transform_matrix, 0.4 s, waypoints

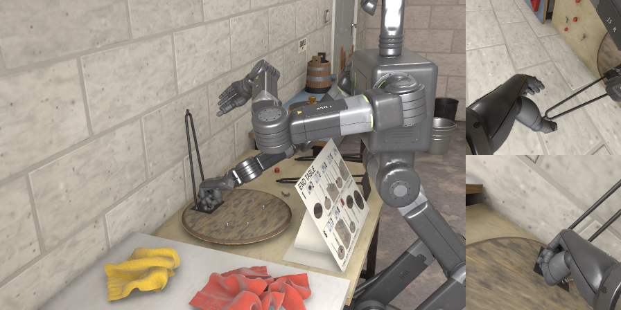R 568 -98 45, 32 -3 -95, 88 -36 31, 0, tips 21 44 80, 19 39 121, 6 43 74, -10 40 66, -22 39 59. L 492 -155 373, 82 1 -57, 10 98 16, 81, tips 15 2 124, 21 -95 125, 4 -94 125, -12 -95 122, -28 -96 107. Base. Camera 382 1360 818, 5 -93 -37, -100 -4 -4
right matrix: 0.351 0.881 0.317 0.568 0.933 -0.359 -0.033 -0.098 0.085 0.307 -0.948 0.045; gripper: 0.000; thumb: 0.021 0.044 0.080; index: 0.019 0.039 0.121; middle: 0.006 0.043 0.074; ring: -0.010 0.040 0.066; little: -0.022 0.039 0.059
left matrix: -0.565 0.100 0.819 0.492 0.185 0.983 0.008 -0.155 -0.804 0.156 -0.574 0.373; gripper: 0.081; thumb: 0.015 0.002 0.124; index: 0.021 -0.095 0.125; middle: 0.004 -0.094 0.125; ring: -0.012 -0.095 0.122; little: -0.028 -0.096 0.107
base: 0.000 0.000 0.000

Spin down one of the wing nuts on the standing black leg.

right matrix: 0.355 0.880 0.316 0.564 0.931 -0.362 -0.038 -0.098 0.081 0.308 -0.948 0.052; thumb: 0.021 0.044 0.081; index: 0.018 0.043 0.122; ring: -0.010 0.039 0.067; little: -0.022 0.039 0.060
left matrix: -0.565 0.100 0.819 0.492 0.186 0.982 0.008 -0.155 -0.804 0.157 -0.574 0.373; ring: -0.013 -0.096 0.122
